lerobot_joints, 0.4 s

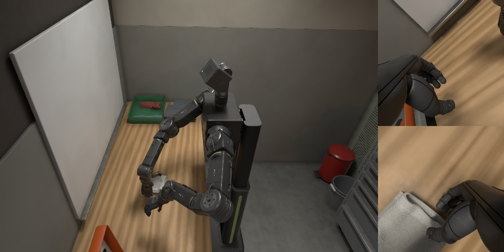R joints 58 -12 -98 50 64 -75 -17, 423 83 54, -5 -67 -74, 5 74 -67, 35, tips 13 16 104, 18 63 105, 3 63 105, -11 63 102, -24 65 91. L joints 46 85 -86 132 17 -49 78, 378 310 163, -1 0 -100, -100 -1 1, 30, tips 13 -18 104, 17 -61 105, 3 -61 105, -11 -61 102, -23 -62 92. Torso joints 859. Base. Camera 240 1085 1254, -2 -81 -59, -100 1 2
{"right_j1.pos": 58.1, "right_j2.pos": -12.2, "right_j3.pos": -98.2, "right_j4.pos": 50.4, "right_j5.pos": 64.2, "right_j6.pos": -75.3, "right_j7.pos": -16.5, "right_grip.pos": 43, "right_thumb_x.pos": 12.6, "right_thumb_y.pos": 15.8, "right_thumb_z.pos": 104.3, "right_index_x.pos": 17.8, "right_index_y.pos": 62.9, "right_index_z.pos": 105.0, "right_middle_x.pos": 3.1, "right_middle_y.pos": 63.2, "right_middle_z.pos": 105.5, "right_ring_x.pos": -10.6, "right_ring_y.pos": 62.9, "right_ring_z.pos": 102.1, "right_little_x.pos": -23.5, "right_little_y.pos": 64.9, "right_little_z.pos": 91.5, "left_j1.pos": 45.8, "left_j2.pos": 85.1, "left_j3.pos": -86.0, "left_j4.pos": 132.2, "left_j5.pos": 17.3, "left_j6.pos": -48.7, "left_j7.pos": 78.4, "left_grip.pos": 37, "left_thumb_x.pos": 12.7, "left_thumb_y.pos": -18.1, "left_thumb_z.pos": 104.4, "left_index_x.pos": 17.5, "left_index_y.pos": -60.6, "left_index_z.pos": 105.3, "left_middle_x.pos": 3.0, "left_middle_y.pos": -61.0, "left_middle_z.pos": 105.4, "left_ring_x.pos": -10.7, "left_ring_y.pos": -61.3, "left_ring_z.pos": 101.8, "left_little_x.pos": -23.4, "left_little_y.pos": -62.3, "left_little_z.pos": 91.8, "t1.pos": 859.3, "forward.pos": 0.0, "left.pos": 0.0, "turn_left.pos": 0.0}

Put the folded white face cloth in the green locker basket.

{"right_j1.pos": 58.5, "right_j2.pos": -11.1, "right_j3.pos": -97.8, "right_j4.pos": 52.8, "right_j5.pos": 64.1, "right_j6.pos": -75.0, "right_j7.pos": -15.6, "right_grip.pos": 45, "right_thumb_x.pos": 12.6, "right_thumb_y.pos": 14.4, "right_thumb_z.pos": 104.3, "right_index_x.pos": 17.8, "right_index_y.pos": 64.4, "right_index_z.pos": 105.0, "right_middle_x.pos": 3.1, "right_middle_y.pos": 64.7, "right_middle_z.pos": 105.5, "right_ring_x.pos": -10.6, "right_ring_y.pos": 64.4, "right_ring_z.pos": 102.1, "right_little_x.pos": -23.5, "right_little_y.pos": 66.4, "right_little_z.pos": 91.4, "left_j1.pos": 45.8, "left_j2.pos": 85.1, "left_j3.pos": -86.0, "left_j4.pos": 132.2, "left_j5.pos": 17.3, "left_j6.pos": -48.7, "left_j7.pos": 78.4, "left_grip.pos": 38, "left_thumb_x.pos": 12.8, "left_thumb_y.pos": -17.5, "left_thumb_z.pos": 104.3, "left_index_x.pos": 17.5, "left_index_y.pos": -60.7, "left_index_z.pos": 105.2, "left_middle_x.pos": 3.1, "left_middle_y.pos": -61.1, "left_middle_z.pos": 105.3, "left_ring_x.pos": -10.7, "left_ring_y.pos": -61.4, "left_ring_z.pos": 101.7, "left_little_x.pos": -23.3, "left_little_y.pos": -62.5, "left_little_z.pos": 91.8, "t1.pos": 859.3, "forward.pos": 0.0, "left.pos": 0.0, "turn_left.pos": 0.0}
